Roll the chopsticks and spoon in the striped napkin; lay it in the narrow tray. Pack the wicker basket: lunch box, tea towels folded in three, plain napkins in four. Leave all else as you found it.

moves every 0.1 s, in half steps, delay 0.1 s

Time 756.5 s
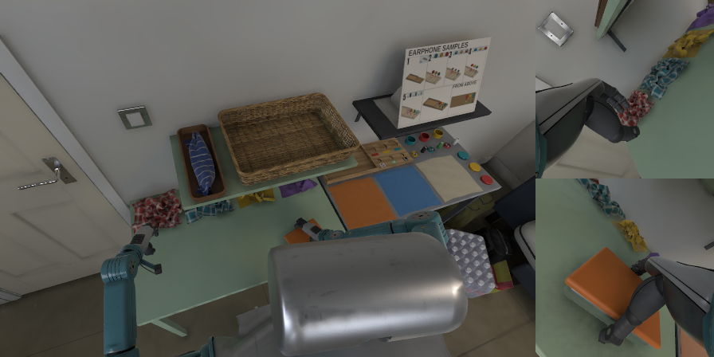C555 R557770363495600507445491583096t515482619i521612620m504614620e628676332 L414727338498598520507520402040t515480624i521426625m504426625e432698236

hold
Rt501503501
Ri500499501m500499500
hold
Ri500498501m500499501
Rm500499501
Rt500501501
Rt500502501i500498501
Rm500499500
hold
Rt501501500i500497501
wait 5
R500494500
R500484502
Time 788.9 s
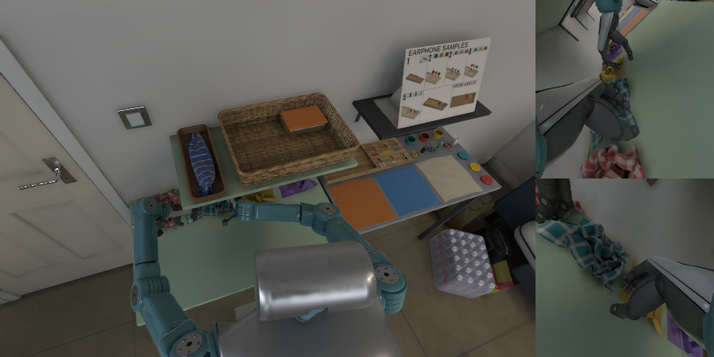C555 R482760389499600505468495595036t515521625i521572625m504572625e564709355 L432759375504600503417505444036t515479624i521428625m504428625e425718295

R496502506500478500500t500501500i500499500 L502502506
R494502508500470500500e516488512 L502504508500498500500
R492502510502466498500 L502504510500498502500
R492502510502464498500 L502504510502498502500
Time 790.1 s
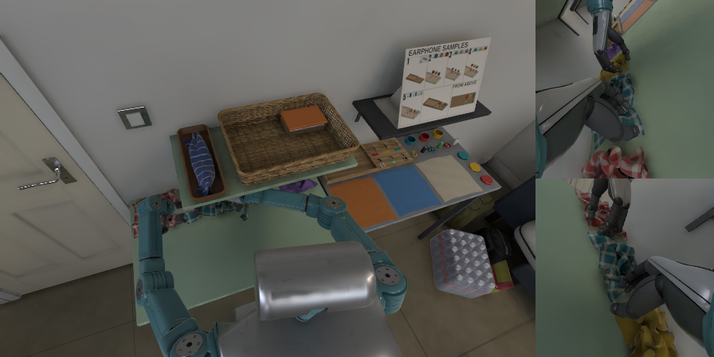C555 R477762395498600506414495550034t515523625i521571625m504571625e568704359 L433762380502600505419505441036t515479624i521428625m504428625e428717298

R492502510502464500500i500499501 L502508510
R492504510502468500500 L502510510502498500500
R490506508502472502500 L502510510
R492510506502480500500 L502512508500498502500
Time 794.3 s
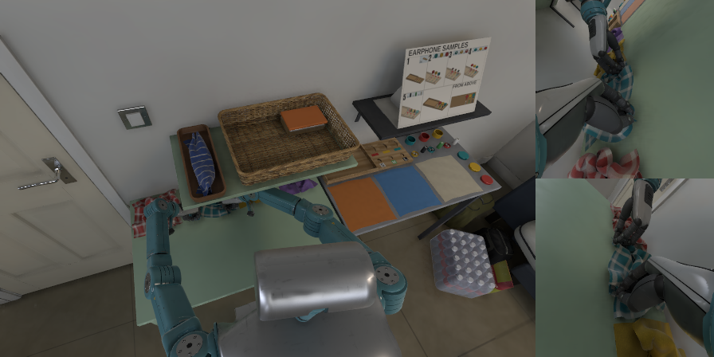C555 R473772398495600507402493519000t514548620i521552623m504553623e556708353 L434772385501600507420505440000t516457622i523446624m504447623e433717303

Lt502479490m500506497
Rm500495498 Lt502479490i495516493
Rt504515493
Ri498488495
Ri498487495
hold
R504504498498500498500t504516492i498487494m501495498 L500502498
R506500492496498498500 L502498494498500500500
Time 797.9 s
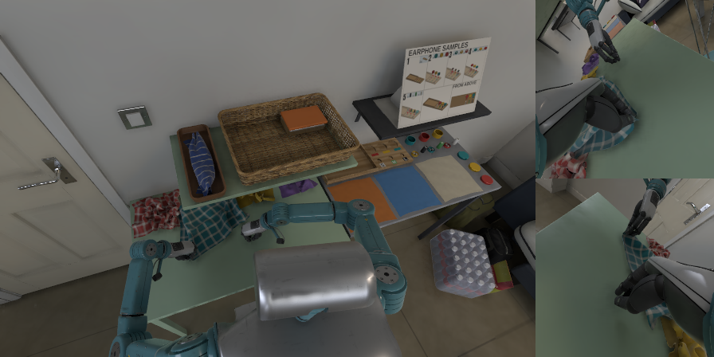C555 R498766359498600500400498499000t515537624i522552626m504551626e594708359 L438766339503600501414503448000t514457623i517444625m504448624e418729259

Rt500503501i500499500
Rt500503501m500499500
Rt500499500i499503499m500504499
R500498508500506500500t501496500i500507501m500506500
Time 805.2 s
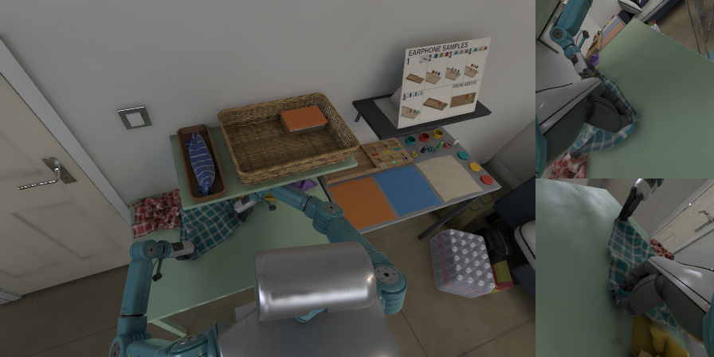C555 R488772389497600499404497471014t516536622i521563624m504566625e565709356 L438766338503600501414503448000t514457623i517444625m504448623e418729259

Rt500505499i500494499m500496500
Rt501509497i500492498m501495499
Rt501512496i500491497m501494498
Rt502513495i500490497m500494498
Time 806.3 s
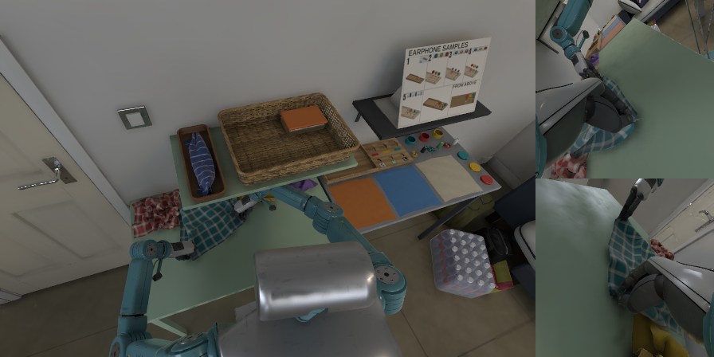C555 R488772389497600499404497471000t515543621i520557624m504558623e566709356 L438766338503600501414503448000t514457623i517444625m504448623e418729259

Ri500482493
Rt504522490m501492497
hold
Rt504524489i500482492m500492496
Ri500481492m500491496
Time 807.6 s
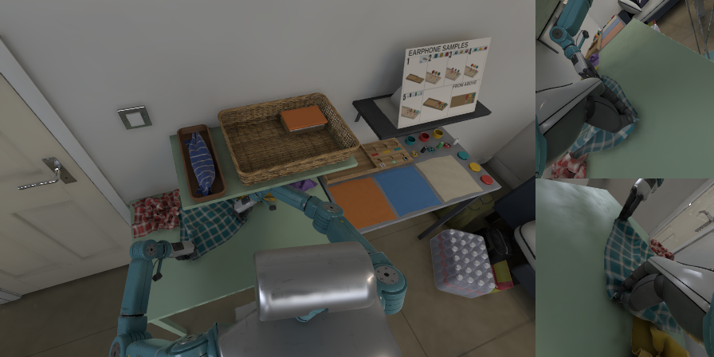C555 R488772389497600499404497471000t512546621i520555625m503555624e566709356 L438766338503600501414503448000t514457623i517444625m504448623e418729259

Rt507523488i499481491
Rm502491496
hold
hold
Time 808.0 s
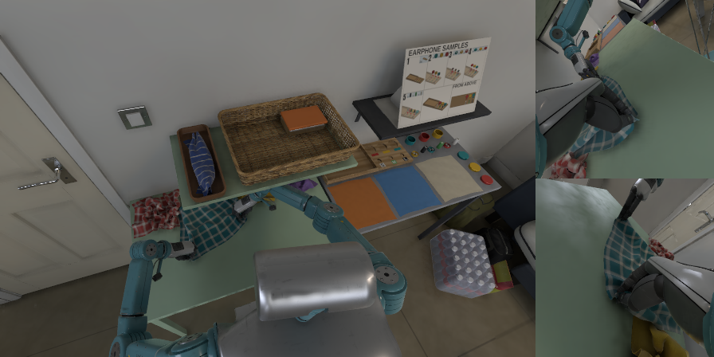C555 R488772389497600499404497471000t511546621i519555625m503555624e566709356 L438766338503600501414503448000t514457623i517444625m504448623e418729259

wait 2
R506502494e512496504
R510496488500502498500 L502502498
R514490482 L502500494
R513484478500504500500 L502500492
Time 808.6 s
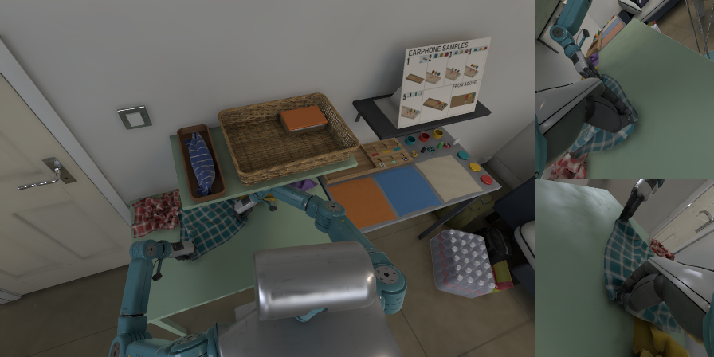C555 R489772388498600499404498471000t511546621i518555625m503555624e568708357 L438766338503600501414503448000t514457623i517444625m504448623e418729259

R513484474 L504500490
R515488474498504500500 L504500490
R517492470498504500500 L504500488
R521496467 L504500486
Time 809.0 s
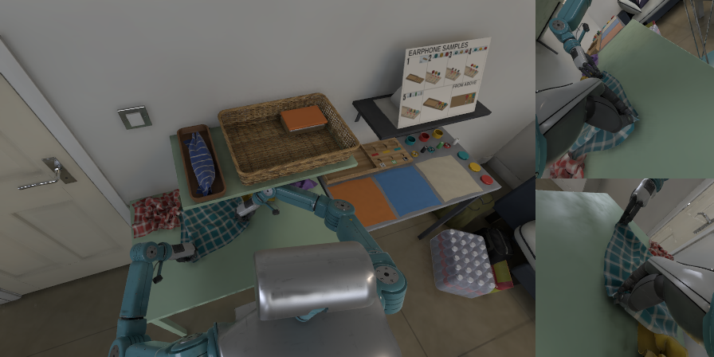C555 R492768382498600499403498474000t511546621i518555625m503555624e577708359 L439766336503600501414503448000t514457623i517444625m504448623e418729257

R523496463500502500500 L506500484
R525496459500504500500e546496503 L506502480500502500500
R527498455e546494501 L507502478
R527498453498502500500 L507502476500502500500
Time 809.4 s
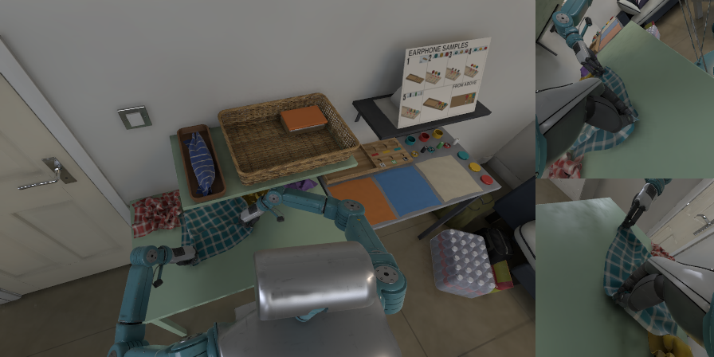C555 R497768375498600499403498477000t511546621i518555625m503555624e587709359 L440766333503600501414503449000t514457623i517444625m504448623e417729253

R529500451498504500500 L507500474500502500500
R529500451 L507502472498504500500
R529498449500502500500 L509502472
R527498449500502500500 L509502472500502500500
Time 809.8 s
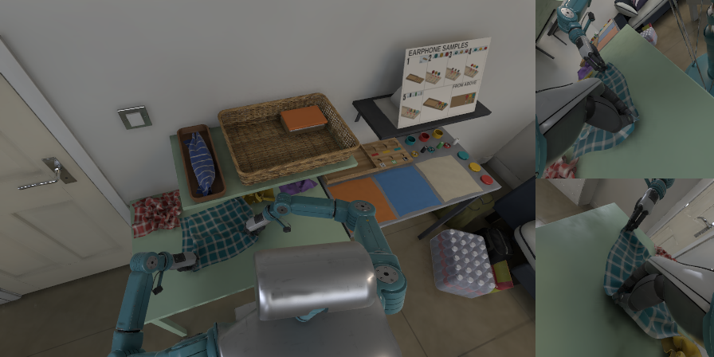C555 R503767364498600499402497479000t511546621i518555625m503555624e596709358 L441767327503600501413503450000t514457623i517444625m504448623e417728248

R525500449500504500500 L509502472
R523500449 L509502472
R521502449498502500500 L511502470
R521502447 L511504466
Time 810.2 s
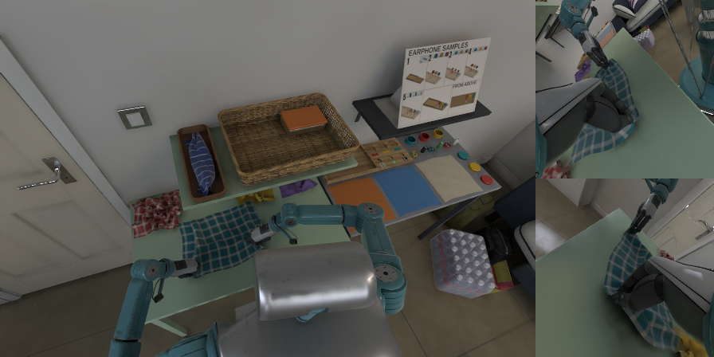C555 R508767353497600500402497481000t511546621i518555625m503555624e603709356 L443767321502600501413503451000t514457623i517444625m504448623e416727242

R523504443500502498500e522506491 L513506464
R523504441 L513506462
R523506441500502500500 L513506460
R521508442498502500500 L513506460
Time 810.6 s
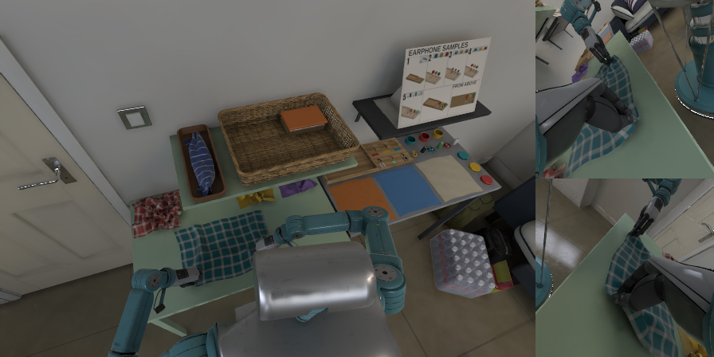C555 R513768342498600500402498482000t511546621i518555625m503555624e608711354 L446768314502600501413503451000t514457623i517444625m504448623e416725234

R519506448498502500500 L513506464m501506497
R517506456 L511506468
R513506466 L509504476
R509504476500500500500 L506504482
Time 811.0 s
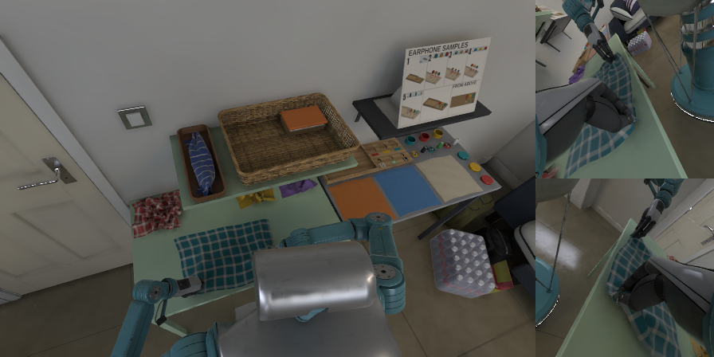C555 R517769330498600499401498484000t511546621i518555625m503555624e612715350 L449769306502600501413503451000t514457623i517444625m504448623e417723226

R504500488
L502500496
R500500500
L500500500
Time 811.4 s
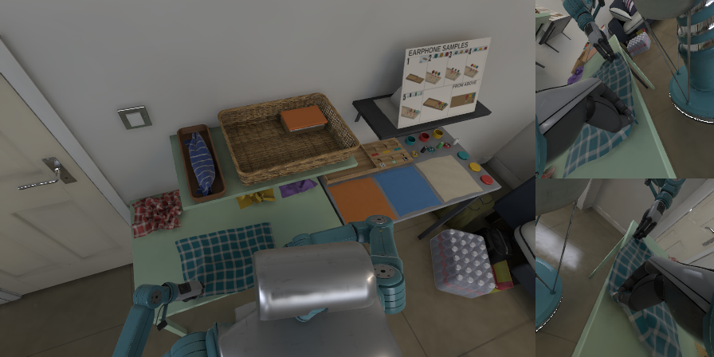C555 R518769327498600499401498484000t511546621i518555625m503555624e613716349 L450769303503600501413503451000t514457623i517444625m504448623e418722224

hold
R500502502 L500502500
R502506506 L500506500
R504512510500498500500 L498510500
R506514510500496500500 L498512500
R506512508500496500500t507523489 L498512500t504477489
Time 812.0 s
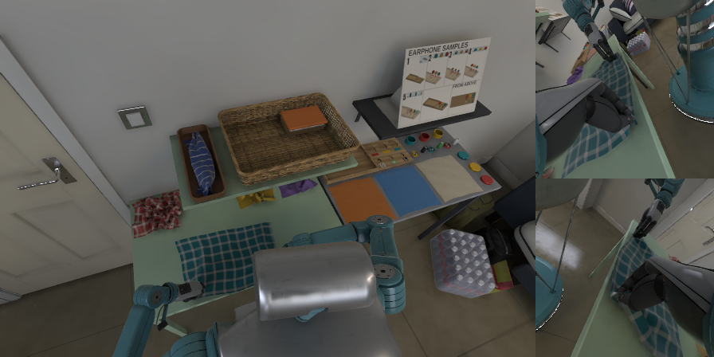C555 R519771328498600499401498483000t511546621i518555625m503555624e613716349 L449770303502600501413503451000t514457623i517444625m504448623e418722224

R506508506500496500500t506516493i502485494m501493497 L498508500t503483493i503516494m501504499
R506504504500496500500t504501500i502496499m501499500 L496504498t502496499i503507498m500498501
R508504504t503489502i501504500m501504500 L494504498t500507501i502498499m500493501
R508504502t503489502i499503500m500503500 L494504496500502500500t499506501i500498499m500494501
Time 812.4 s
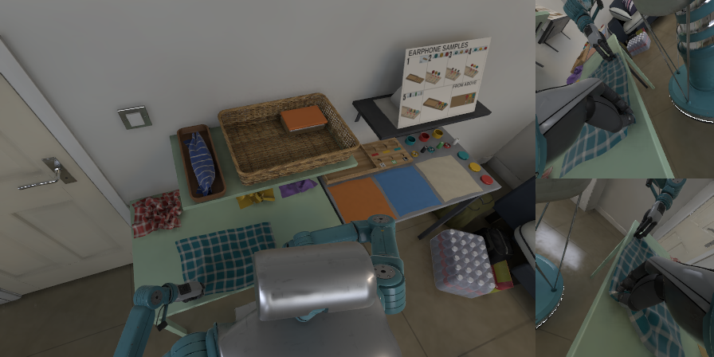C555 R519772329497600499402497480000t513545622i522556625m504556625e614715349 L449772303503600501413503451000t516458623i521444626m504448624e418722224

R508504502500498498500t503484503i500508500m500508501 L494502496t499511501i501494499m500491501
R508502502t502490502i500505500m500506501 L494502498t499509501i501495500m500495501
R508504502500498500500t500490501i500509500m500510501 L494502498500502500500t499511501i500494501m500493501
R508504502t500494500i500505500 Lt499510501i500497501m500494501
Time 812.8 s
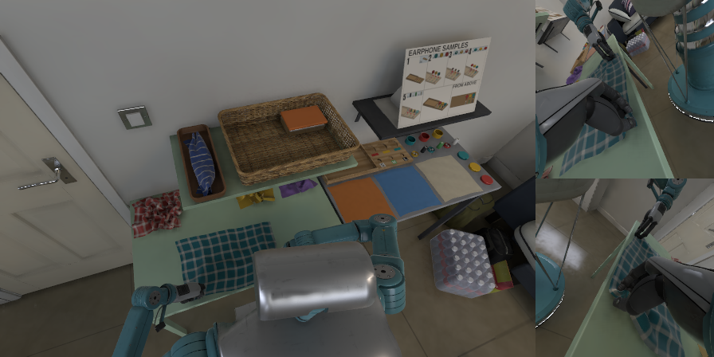C555 R521772330498600499402498479015t516532624i521563625m504561625e616714349 L448772303503600501412503452011t515466624i521439625m504439625e418722223

R508504502t499489500i500508500m500510500 L496502498498502500500t500511500i500496500m500492500
R508504502 L494502496t500509501
R508504502500498498500t499487500i500508499m500510500 L494502496500502500500t500509500i500496500m500493500
R508504502t499488500i500505500m500504500 L494502498t501509500i500495500m500494500
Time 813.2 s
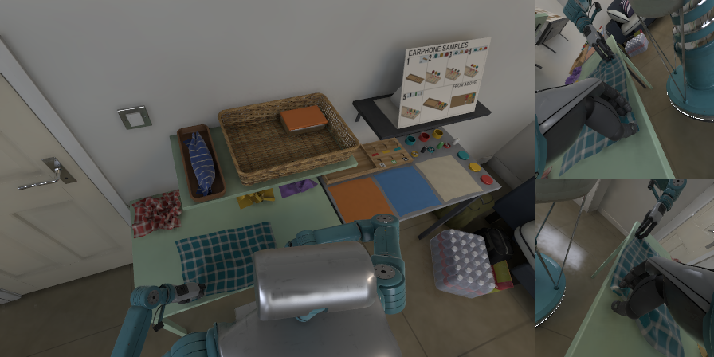C555 R522772330497600499402497479031t516525624i521571625m504572625e617713349 L447772302503600501412503453027t514475624i521435625m504432625e417721223

R508504502t500488500i500502500m500503500 L494504498m500499500
R508504502t500488500i500502500m500503500 L494504498t501507500i500495500m500499500
R508504502t500490500i500502500 L494502496i500497500
R506504502m500503501 L494502496500502500500
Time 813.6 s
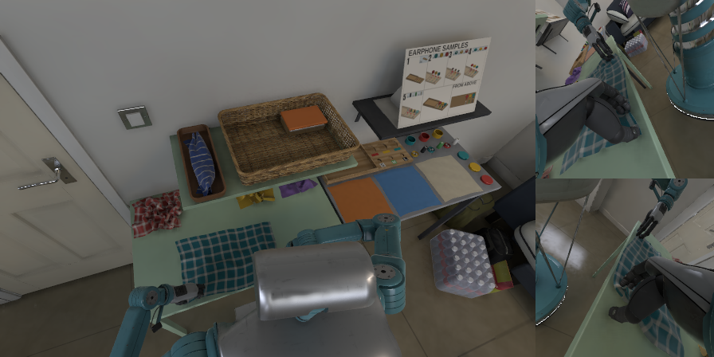C555 R524772331498600499403498478047t515514624i521576625m504577625e618712349 L446772302502600501411503454038t515482624i521430625m504428625e417721223

R504504500t500497501 Lt500497500i500502500m500501500
Rt500499501m500500501 Lt501490499i500506499m500503499
R502504500500500500500t500502501 Lt501484498i499509498m500505499
Rt500503500 Lt501484498i499508498m500505499
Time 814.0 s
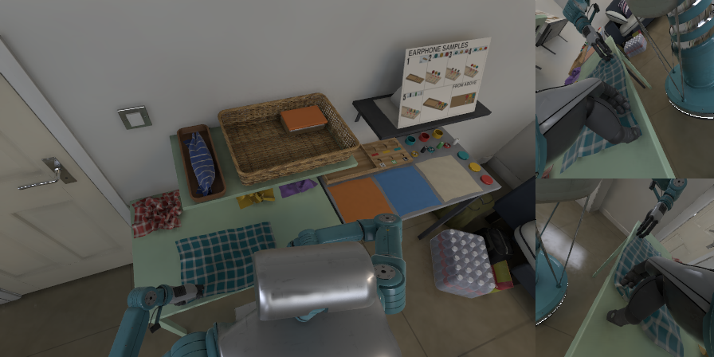C555 R525772331498600499403498478054t515509624i521578625m504579625e619712348 L445772301502600501411503455037t515481624i521430625m504428625e417720223

Rt500504500m500499500 Lt501491499i500505499
Rt500506501 Lt500499500i500501500m500502500
Rt500507501m500498500 Lt499503501i500500501m500502500
Rt500508501 Lt499504501i500499501
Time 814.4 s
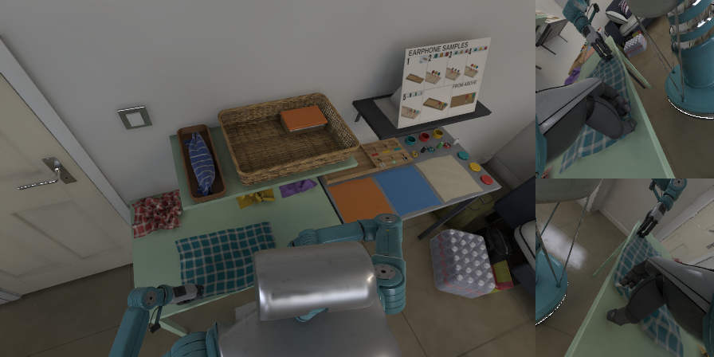C555 R525772331498600499403498478053t515510624i521578625m504579626e619712348 L445772301502600501411503455017t516467622i521438623m504433624e417720223

Rt500508500 Lt500504501i500499501
R500502500t500509499 L500498500t500504501m500500501
R498490500t500509499m500499500e504496488 L500486500i500499501e492476500
R498470500500500502500t500507499e507484476 L500468500e484450500
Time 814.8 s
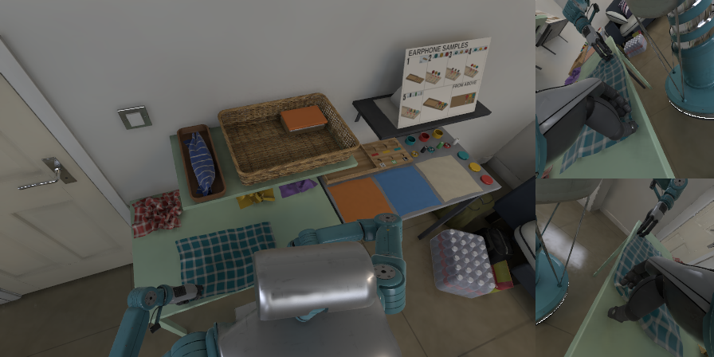C555 R525771331499600499403499478046t515517625i521578625m504578626e619712349 L445772301503600501411503455022t516472623i521436625m504434625e417720223

R500454498t500500499e507474472 L500452500t500502501i500495501m500498500e482434502
R502448498t500497500e505470474 L500448500t500506501i500492500m500494500e482434502
R500450500e503470478 L498450500e486438502
R498456500e501472478 L500456500e490444502
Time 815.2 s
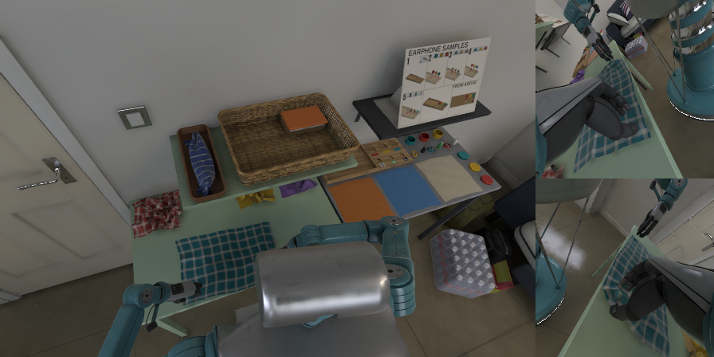C555 R525761331498600499403498478044t515518624i521578625m504577626e620707343 L445761302502600501411503455031t515476624i521430625m504430625e413708223

R500468498e499474476 L502468500e494452502
Rt500499500e499488478 Le496466504
R500498500 L498498500
hold
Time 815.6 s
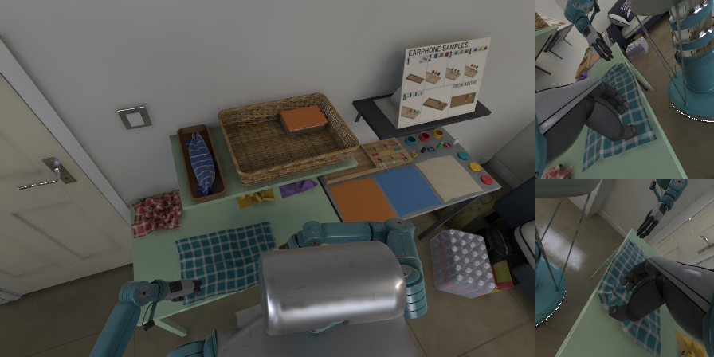C555 R525756330498600499403498478045t515517624i521578625m504577626e620702339 L445756301502600501411503455036t515479625i521428625m504428625e412698224

hold
hold
R502500502500508500500 L512500514
R504502502500518500500i500499501 L525502529500502500500
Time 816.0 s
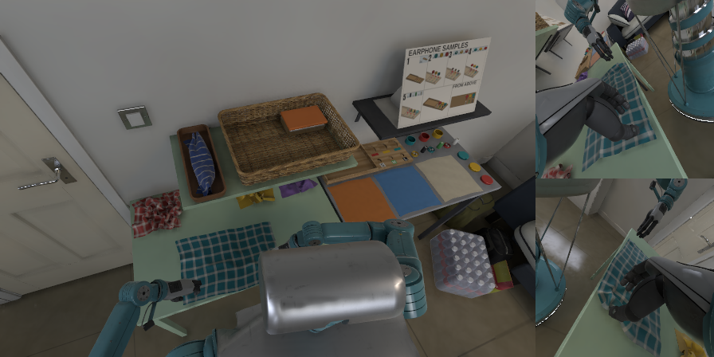C555 R525756331498600499402498478046t515517624i521578625m504577626e620703339 L445756302502600501411503455036t515479625i521428625m504428625e412697224

R508502504500526500500 L533504543
R510502506500532500500i500499500 L539506551500502500500
R508504506500536500500 L543508555500504500500
R508504504500536502500t500501500 L543506555500504500500t500499500i500501500
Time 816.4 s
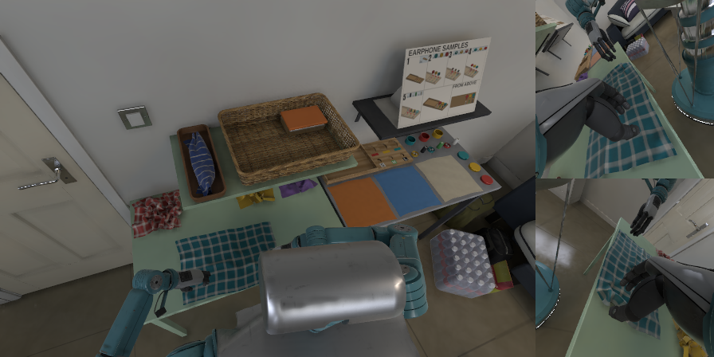C555 R526757332498600500400498499045t515517624i521577625m504577626e623704335 L453757311503600501410503456036t515479625i521428625m504428625e415705232

R510504504500536500500 L541506555
R510502504500536500500 L541506553500502500500
R508504506502536500500 L541506551500504500500
R508504506502536500500 L541504551m500501500
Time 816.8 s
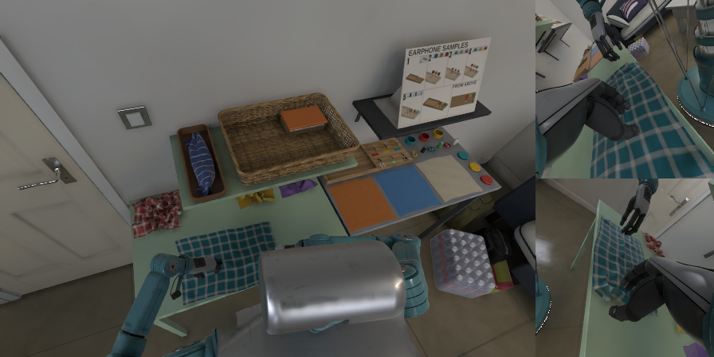C555 R528757333497600500403497525045t515517624i521577625m504577626e626708329 L462759323502600500409502458035t515478625i521429625m504428625e420714245

R508502504500536500500 L541504549502502500500
R508502504500536500500 L539504549502504500500
R508504506502536500500 L539504549
R508504504502536500500m500499500 L543504551500502500500
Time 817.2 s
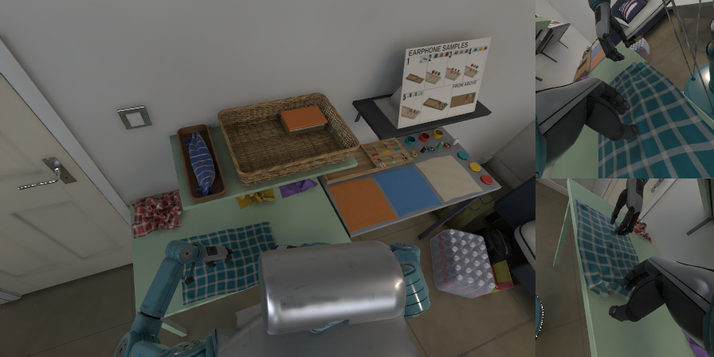C555 R530758334498600501414498550044t515517624i521577625m504577626e626713323 L470760333503600501408503461034t515478625i521429625m504429625e426718257

R508504504500536500500i500499500 L547504555500504500500
R510504506500536500500 L549504559
R508504506500536500500 L556504565502504500500
R508504504500534498500t500501500m500499500 L562504571502506500500
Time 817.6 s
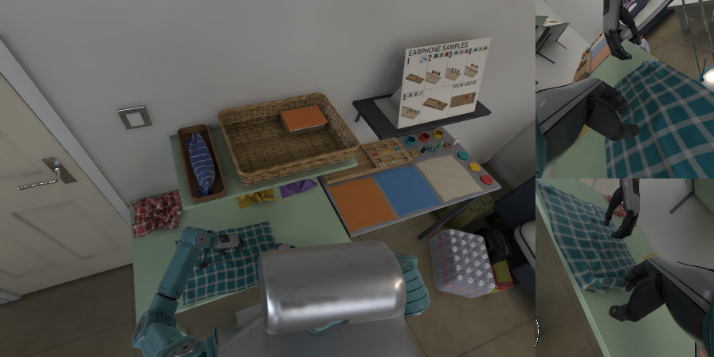C555 R532759335498600501430497571044t515517624i521576625m504576626e624718317 L481761345503600500407502463034t515478625i521429625m504429625e434720270

R508504504500530498500 L566504574500506500500
R506502504502526500500 L566504576500504500500
R504502504502522500500 L566504574502504500500
R504502502500516500500 L564504571502504500500
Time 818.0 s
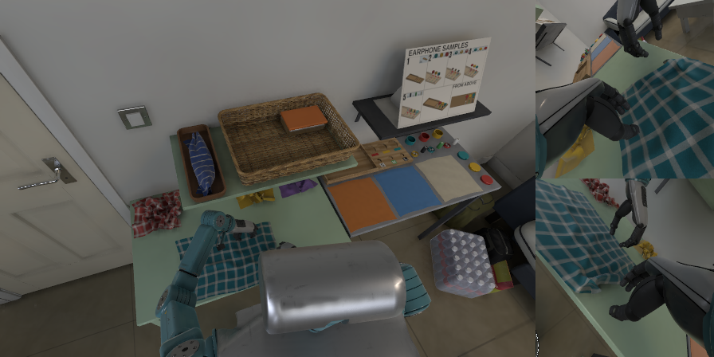C555 R534759336498600502447497585042t515518624i521576625m504575626e621722311 L495762361503600500406503467034t515478625i521429625m504429625e446718287

Re496502502 L555504563502504500500
L547502555502504500500
L537502541502504500500
L527500529e527468533
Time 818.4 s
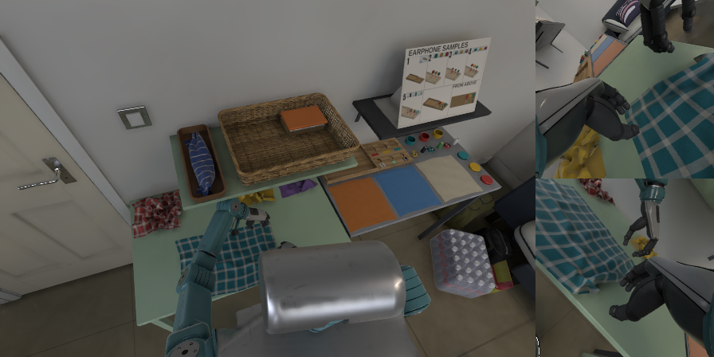C555 R534760336498600502452498587042t515518624i521576625m504575626e620724311 L506763374503600500405503470034t515478625i521429625m504429625e459711301

L514500516e510480520
hold
hold
hold
R496502498500506500500 L502502502m500499500
